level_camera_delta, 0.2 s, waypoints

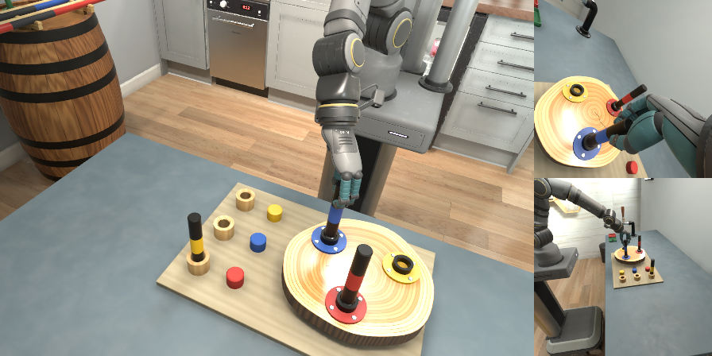R 142 406 445, 0 100 1, 9 1 -100, 14, tips 12 25 104, 20 52 105, 6 52 105. Base. Camera 577, 4 64 76, 100 -6 0

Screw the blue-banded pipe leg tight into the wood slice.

R502500501499551500486t504510497i499494498m499494497 B500500500
